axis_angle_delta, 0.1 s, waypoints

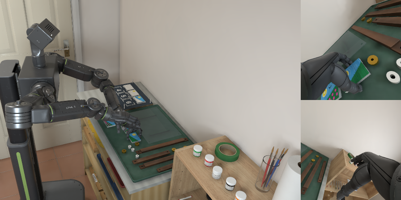R 462 -391 1157, 42 -4 -91, 90 -8 42, 81, tips 13 -10 103, 18 89 104, 3 90 105, -11 90 102, -24 88 86. L 540 -91 857, 0 0 -100, -96 -26 0, 60, tips 13 -3 105, 20 -75 105, 5 -76 105, -8 -34 55, -18 -33 50. Base. Camera 296 -1507 2000, 19 83 -52, 98 -19 6

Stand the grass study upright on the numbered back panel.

right position: 0.0 0.1 0.0; rotation: 0.25 0.95 0.16 0.1; thumb: 0.0 0.0 0.0; index: 0.0 0.0 0.0; middle: 0.0 0.0 0.0; ring: 0.0 0.0 0.0; little: 0.0 0.0 0.0
left position: 0.0 0.0 0.0; rotation: -0.32 0.86 0.39 0.9; gripper: 4.9; thumb: 0.0 -0.5 0.0; index: 0.0 0.7 0.0; middle: 0.0 0.5 0.0; ring: 0.0 0.0 -0.1; little: 0.0 0.0 0.0
base: 0.0 0.0 0.0
